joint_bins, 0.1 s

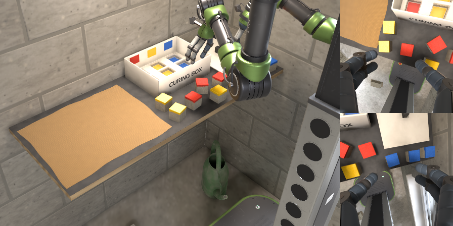R joints -8 -16 127 22 -94 104, 389 -177 232, 19 -27 -94, -12 -96 25, 65, tips 0 -42 145, 12 41 146, -12 41 146. L joints -26 -6 118 15 -89 123, 425 67 233, 17 28 -94, 17 -95 -25, 66, tips 0 42 145, 12 -41 146, -12 -41 146. Torso joints 821. Base. Camera -475 1037 1025, 57 -53 -63, -67 -74 1

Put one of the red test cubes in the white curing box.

128 127 129 128 128 128 133 128 128 128 128 128 128 128 128 128 127 128 129 128 128 129 133 128 128 128 128 128 128 128 128 128 128 128 128 128
